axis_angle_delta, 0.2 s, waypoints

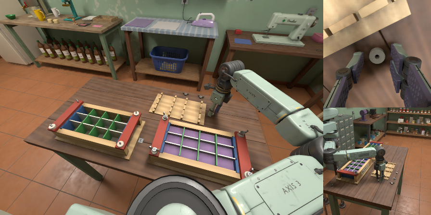R 740 -124 28, 0 0 -100, 87 -49 0, 39. Base. Camera 233 21 546, 65 18 -74, 27 -96 0

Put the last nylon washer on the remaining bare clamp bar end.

position: 0.0 0.0 -0.8; rotation: 0.49 -0.86 -0.15 0.1
base: 0.0 0.0 0.0
